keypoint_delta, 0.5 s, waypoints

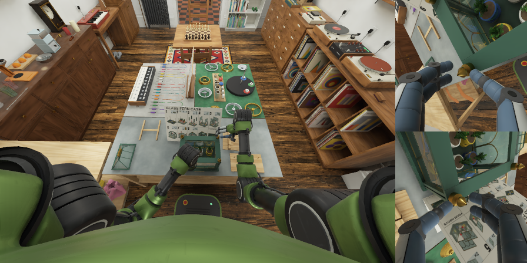R 146 758 417, -61 79 8, -78 -62 11, 26, tips 0 -22 145, 12 21 147, -12 21 147. L -100 755 258, -45 79 42, 57 62 -54, 26, tips 0 22 146, 12 -21 147, -12 -21 146. Base. Camera 986, 0 86 51, 100 0 0

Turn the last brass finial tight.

R454500585563501384603501309t500500500i500500500m500500500 L512500597487502370470496281t500500500i500499500m500500501 B500500500
